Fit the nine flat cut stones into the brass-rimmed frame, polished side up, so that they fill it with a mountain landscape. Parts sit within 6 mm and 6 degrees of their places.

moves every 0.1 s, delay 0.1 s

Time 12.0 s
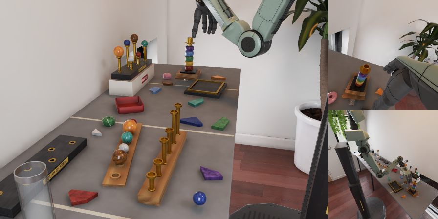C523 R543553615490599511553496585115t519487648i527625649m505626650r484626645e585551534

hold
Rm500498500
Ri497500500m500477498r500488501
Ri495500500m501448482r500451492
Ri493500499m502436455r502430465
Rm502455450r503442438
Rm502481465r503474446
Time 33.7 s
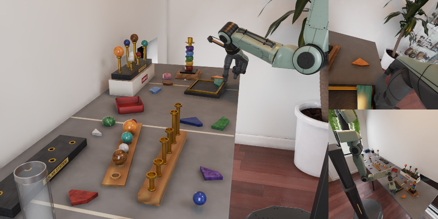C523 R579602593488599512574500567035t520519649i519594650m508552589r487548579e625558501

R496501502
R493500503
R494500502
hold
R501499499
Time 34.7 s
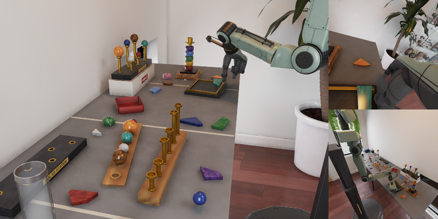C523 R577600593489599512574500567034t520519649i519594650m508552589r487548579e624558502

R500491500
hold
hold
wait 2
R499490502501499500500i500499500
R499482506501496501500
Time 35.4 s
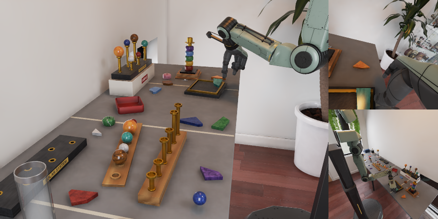C523 R577597593489599512574500567034t520519649i519594650m508552589r487548579e623557502

R497489518503487504500
R496501530506479507500
R496506536507476509500
R496507538507475511500
R496508536507476511500
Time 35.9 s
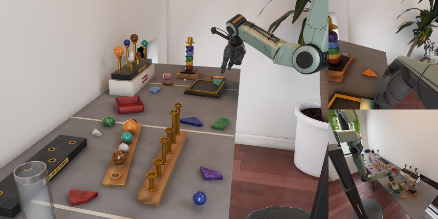C523 R575594605476596514553501585034t520519649i519593650m508552589r487548579e625558501

R496510533506478510500
R496511531504480509500
R497513527503483508500
R499515521503488507500
R500515513502493505500
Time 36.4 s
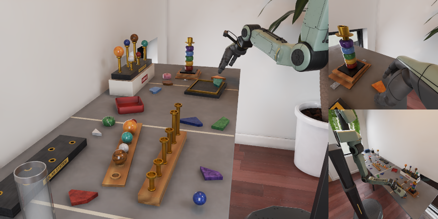C523 R571599622455589506514500599034t520519649i519593650m508552589r487548579e625557507

R500511507501496503500
hold
R500501500
hold
hold
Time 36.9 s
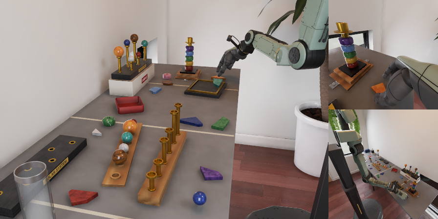C523 R571604626450587504506499600034t520519649i519593650m508552589r487548579e624557511

hold
R500508499
R500515499
R500515500
R500510500
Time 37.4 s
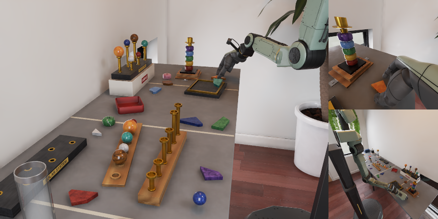C523 R571608626450587504506499600034t520519649i519593650m508552589r487548579e624557510

R500505500
R500503499500501499500
Rt499501500
hold
hold
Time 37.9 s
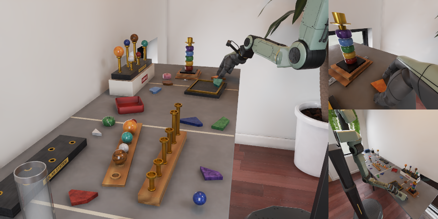C523 R571609626451587504507499600034t521519649i519593650m508552589r487548579e624557510

Rt498504500i500496500
Rt499507500i501492500
Rt499510500i500494500
Rt498506500i500494500
Rt498506499i500494499
Rt498503499i500496499
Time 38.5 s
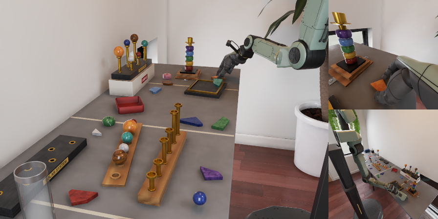C523 R571609626451587504507499600026t521524650i520586650m508552589r487548579e624557510

Rt499507499i501494499m500500498r500500498
Rt499512498i501491499m500500496r500500496
R500502500i501491498
Rt499512498i501490498m500500496r500500496
Rt499508499i501492499m500500496r500500497
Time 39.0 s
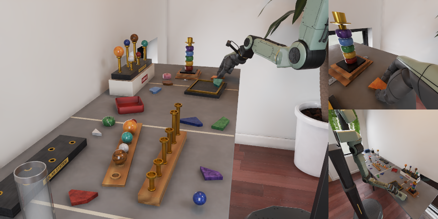C523 R571609626451587504507499600016t522530648i521579649m508552585r487548576e624557510

Ri501493499m500500496r500500497
Rt499509498m500500496r500501497
Rt499504499i500497499m500500499r500500499
Rt500499500i500500499m500500502r500500502
Ri500501500
Rt500499500m500500502
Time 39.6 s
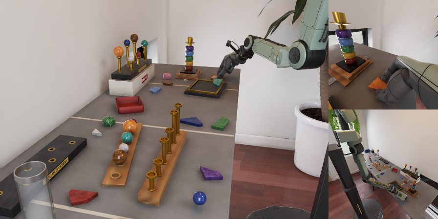C523 R571609626451587504507499600016t522531648i520579649m508552581r487549572e624557510

Rt500498500i500501500
hold
Rt499493500i499505500m500500501
Rt498487500i499510500m500500503r500500503
Rt497485500i499510500r500500504
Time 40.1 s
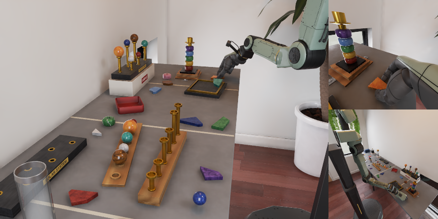C523 R571609626451587505507499600021t522527648i520583649m508552583r487549574e624557510

Rt497487500i500509500m500500503r500500504
Rt496490500i500504500m500500504r500500503
hold
R500499499
R500493499t497498500
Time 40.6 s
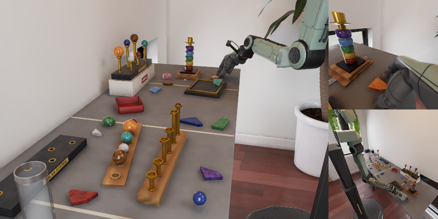C523 R571609626451587504507499600040t520514648i520593649m508552589r487549579e624557510

R500488500t498500501
R500486500t501506501
R500489500t502507500
hold
Rt501503500
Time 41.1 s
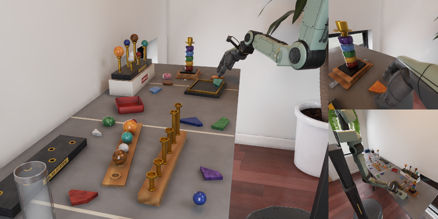C523 R571604626451587505507499600036t519518649i520593649m508552589r487549579e624557510

hold
hold
hold
R497497489
R494494478
R491492469499500500500
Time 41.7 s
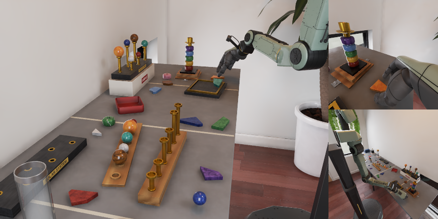C523 R570603623451587504507499600034t520519649i520593649m508552589r487549579e625557508

R491491467
R493494476
R496498488
R499505497
R500510500
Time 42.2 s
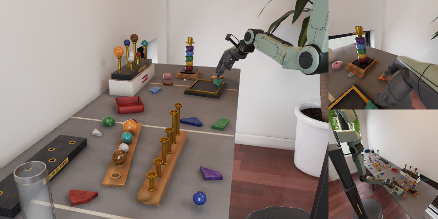C523 R567600611451587504508500600034t520519649i520593649m508552589r487549579e628558498

R500509500
R500505499
R499502496
R498500493
R498500492
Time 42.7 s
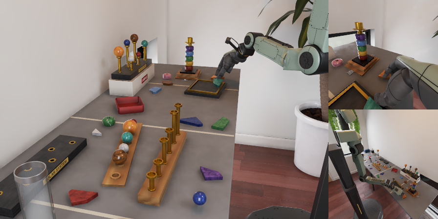C523 R567604610451587504507500600034t520520649i520593649m508552589r487549579e628558497

R498500492
hold
hold
R500499501
R501498502
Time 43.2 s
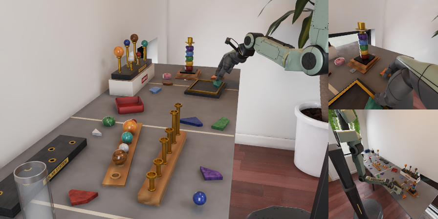C523 R566603607451587504507500600033t520520649i520593649m508552589r487549579e629558495

R501494502
R500490501
R500486500
R500486500
R500491500
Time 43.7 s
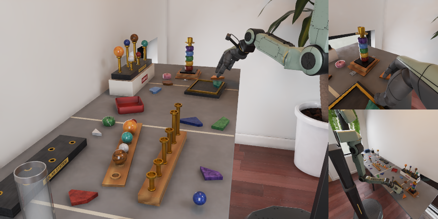C523 R566598608451587504507500600033t520520649i520593649m508552589r487549579e629558495

hold
hold
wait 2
R493503494
R485507488
R479510483
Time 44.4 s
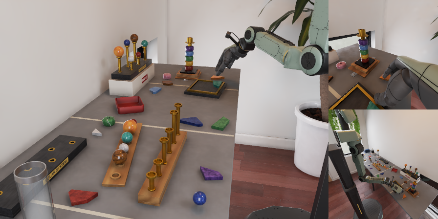C523 R565598607451587504507500600033t520520649i520593649m508552589r487549579e629558495

R478511481
R484508487
R492505494
R497506498
R500509499
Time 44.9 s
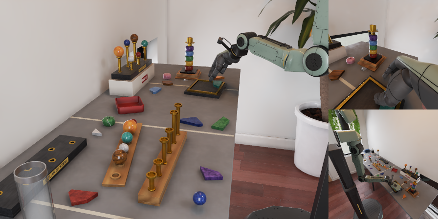C523 R556602599451587504507500600033t520520649i520593649m508552589r487549579e631558493

R500507500
R501504500
R504502500
R507501500
hold
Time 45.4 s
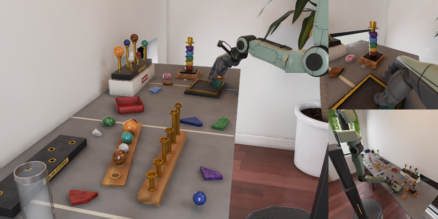C523 R557605599451587504507500600034t520520649i520593649m508552589r487549579e631558493

hold
R499499500
R498497500
R499494500
R500490500
